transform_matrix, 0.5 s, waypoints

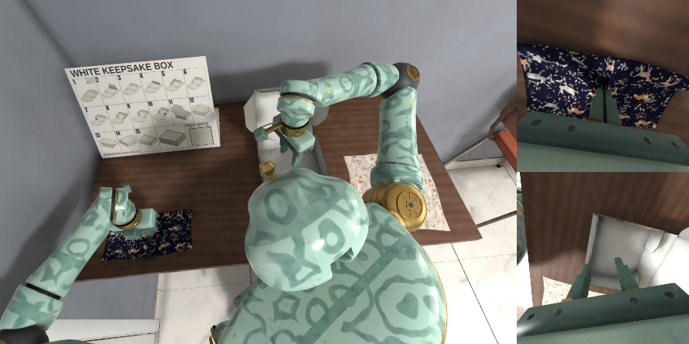R 412 -203 163, -1 0 -100, 100 -10 -1, 42. L 545 230 15, 0 0 -100, -56 -83 0, 2. Base. Camera 150 106 764, 40 -30 -87, -63 -78 -2
right matrix: 0.098 0.995 -0.006 0.412 0.995 -0.098 -0.005 -0.203 -0.005 -0.006 -1.000 0.163; gripper: 0.042
left matrix: 0.831 -0.557 -0.004 0.545 -0.557 -0.831 0.000 0.230 -0.003 0.002 -1.000 0.015; gripper: 0.002
base: 0.000 0.000 0.000

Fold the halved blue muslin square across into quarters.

right matrix: 0.098 0.995 -0.006 0.412 0.995 -0.098 -0.004 -0.203 -0.005 -0.006 -1.000 0.163
left matrix: 0.831 -0.557 -0.003 0.545 -0.557 -0.831 -0.001 0.229 -0.002 0.002 -1.000 0.035
